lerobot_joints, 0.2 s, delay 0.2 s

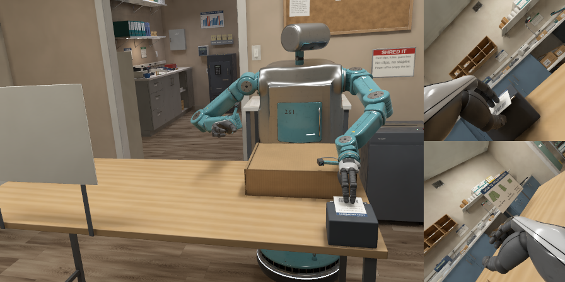R joints 1 55 -18 142 -34 -54 166, 493 -261 203, 83 56 0, 56 -83 0, 30, tips 15 24 124, 21 69 126, 4 69 125. L joints 89 14 -106 49 3 -34 103, 803 142 80, 60 0 -80, -80 0 -60, 28, tips 15 -25 124, 21 -68 125, 4 -68 125. Torso joints 255. Base. Camera 1791 21 536, -93 -25 -27, -24 97 -7
{"right_j1.pos": 1.1, "right_j2.pos": 55.3, "right_j3.pos": -18.2, "right_j4.pos": 142.0, "right_j5.pos": -33.9, "right_j6.pos": -54.5, "right_j7.pos": 165.8, "right_grip.pos": 31, "right_thumb_x.pos": 15.0, "right_thumb_y.pos": 24.3, "right_thumb_z.pos": 124.1, "right_index_x.pos": 21.1, "right_index_y.pos": 68.9, "right_index_z.pos": 125.7, "right_middle_x.pos": 3.8, "right_middle_y.pos": 68.9, "right_middle_z.pos": 125.3, "left_j1.pos": 89.3, "left_j2.pos": 14.0, "left_j3.pos": -106.4, "left_j4.pos": 49.0, "left_j5.pos": 3.2, "left_j6.pos": -33.7, "left_j7.pos": 103.3, "left_grip.pos": 29, "left_thumb_x.pos": 15.1, "left_thumb_y.pos": -25.4, "left_thumb_z.pos": 124.5, "left_index_x.pos": 21.3, "left_index_y.pos": -68.3, "left_index_z.pos": 125.2, "left_middle_x.pos": 4.4, "left_middle_y.pos": -68.1, "left_middle_z.pos": 124.8, "t1.pos": 255.5, "forward.pos": 0.0, "left.pos": 0.0, "turn_left.pos": 0.0}

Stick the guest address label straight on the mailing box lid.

{"right_j1.pos": 1.1, "right_j2.pos": 55.3, "right_j3.pos": -18.2, "right_j4.pos": 141.9, "right_j5.pos": -33.9, "right_j6.pos": -54.4, "right_j7.pos": 165.8, "right_grip.pos": 31, "right_thumb_x.pos": 15.1, "right_thumb_y.pos": 23.8, "right_thumb_z.pos": 124.2, "right_index_x.pos": 21.0, "right_index_y.pos": 68.1, "right_index_z.pos": 125.7, "right_middle_x.pos": 3.9, "right_middle_y.pos": 68.1, "right_middle_z.pos": 125.3, "left_j1.pos": 89.7, "left_j2.pos": 14.9, "left_j3.pos": -106.3, "left_j4.pos": 51.0, "left_j5.pos": 3.2, "left_j6.pos": -34.7, "left_j7.pos": 103.1, "left_grip.pos": 23, "left_thumb_x.pos": 15.1, "left_thumb_y.pos": -28.6, "left_thumb_z.pos": 124.5, "left_index_x.pos": 21.3, "left_index_y.pos": -66.3, "left_index_z.pos": 125.2, "left_middle_x.pos": 4.4, "left_middle_y.pos": -67.1, "left_middle_z.pos": 124.8, "t1.pos": 255.5, "forward.pos": -0.2, "left.pos": 0.0, "turn_left.pos": 0.0}
